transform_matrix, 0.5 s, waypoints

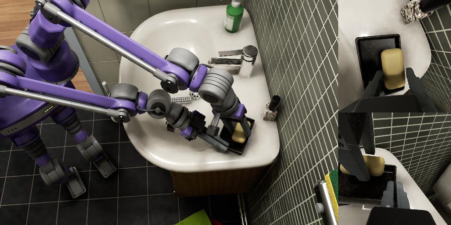R 562 454 876, 75 43 -50, 50 -87 0, 3. L 562 514 905, 28 24 -93, 81 46 36, 41. Camera 790 160 1774, -41 23 -88, 58 81 -6
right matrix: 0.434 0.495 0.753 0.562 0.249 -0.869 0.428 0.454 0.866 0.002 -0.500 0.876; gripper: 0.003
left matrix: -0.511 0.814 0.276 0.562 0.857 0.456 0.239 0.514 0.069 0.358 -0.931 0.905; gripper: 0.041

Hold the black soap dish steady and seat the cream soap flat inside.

right matrix: 0.434 0.496 0.752 0.562 0.249 -0.868 0.428 0.454 0.866 0.002 -0.501 0.876; gripper: 0.000
left matrix: -0.510 0.815 0.275 0.562 0.857 0.456 0.239 0.514 0.069 0.358 -0.931 0.880; gripper: 0.031
